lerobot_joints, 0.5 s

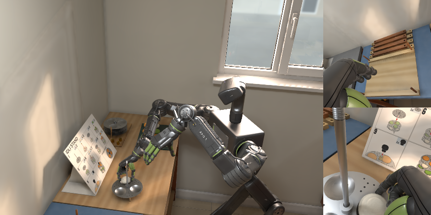R joints 87 45 -106 102 41 -49 108, 573 -142 49, 13 41 -90, 95 -32 -1, 31, tips 15 15 124, 15 77 125, 7 44 67, -10 41 60, -21 40 54. L joints 115 41 -69 91 81 -103 47, 502 203 422, 0 0 -100, -100 0 0, 96, tips 15 12 123, 21 -106 124, 4 -106 125, -13 -107 122, -28 -104 102. Torso joints 391. Base. Camera 869 1217 1194, -30 -84 -45, -94 33 3
{"right_j1.pos": 86.6, "right_j2.pos": 44.5, "right_j3.pos": -105.8, "right_j4.pos": 102.0, "right_j5.pos": 41.0, "right_j6.pos": -49.0, "right_j7.pos": 108.3, "right_grip.pos": 32, "right_thumb_x.pos": 14.8, "right_thumb_y.pos": 14.6, "right_thumb_z.pos": 124.3, "right_index_x.pos": 14.7, "right_index_y.pos": 76.6, "right_index_z.pos": 125.3, "right_middle_x.pos": 6.5, "right_middle_y.pos": 43.7, "right_middle_z.pos": 66.6, "right_ring_x.pos": -10.4, "right_ring_y.pos": 41.5, "right_ring_z.pos": 59.5, "right_little_x.pos": -21.5, "right_little_y.pos": 40.5, "right_little_z.pos": 53.9, "left_j1.pos": 114.9, "left_j2.pos": 40.9, "left_j3.pos": -68.7, "left_j4.pos": 90.5, "left_j5.pos": 80.8, "left_j6.pos": -103.2, "left_j7.pos": 46.9, "left_grip.pos": 100, "left_thumb_x.pos": 15.1, "left_thumb_y.pos": 12.0, "left_thumb_z.pos": 123.1, "left_index_x.pos": 21.1, "left_index_y.pos": -105.7, "left_index_z.pos": 124.2, "left_middle_x.pos": 4.0, "left_middle_y.pos": -106.2, "left_middle_z.pos": 125.3, "left_ring_x.pos": -12.5, "left_ring_y.pos": -106.9, "left_ring_z.pos": 121.5, "left_little_x.pos": -28.1, "left_little_y.pos": -104.4, "left_little_z.pos": 102.2, "t1.pos": 391.1, "forward.pos": 0.0, "left.pos": 0.0, "turn_left.pos": 0.0}

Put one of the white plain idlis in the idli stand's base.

{"right_j1.pos": 86.5, "right_j2.pos": 44.6, "right_j3.pos": -105.8, "right_j4.pos": 102.0, "right_j5.pos": 40.7, "right_j6.pos": -49.0, "right_j7.pos": 108.4, "right_grip.pos": 46, "right_thumb_x.pos": 14.7, "right_thumb_y.pos": 5.9, "right_thumb_z.pos": 124.3, "right_index_x.pos": 14.6, "right_index_y.pos": 87.0, "right_index_z.pos": 125.3, "right_middle_x.pos": 6.5, "right_middle_y.pos": 43.7, "right_middle_z.pos": 70.6, "right_ring_x.pos": -10.4, "right_ring_y.pos": 40.5, "right_ring_z.pos": 62.0, "right_little_x.pos": -21.5, "right_little_y.pos": 40.4, "right_little_z.pos": 55.9, "left_j1.pos": 114.9, "left_j2.pos": 40.9, "left_j3.pos": -68.7, "left_j4.pos": 90.5, "left_j5.pos": 80.8, "left_j6.pos": -103.2, "left_j7.pos": 46.9, "left_grip.pos": 100, "left_thumb_x.pos": 15.1, "left_thumb_y.pos": 12.0, "left_thumb_z.pos": 123.1, "left_index_x.pos": 21.1, "left_index_y.pos": -105.6, "left_index_z.pos": 124.2, "left_middle_x.pos": 4.0, "left_middle_y.pos": -106.2, "left_middle_z.pos": 125.3, "left_ring_x.pos": -12.5, "left_ring_y.pos": -106.9, "left_ring_z.pos": 121.5, "left_little_x.pos": -28.1, "left_little_y.pos": -104.4, "left_little_z.pos": 102.2, "t1.pos": 391.1, "forward.pos": 0.0, "left.pos": -0.1, "turn_left.pos": 0.0}
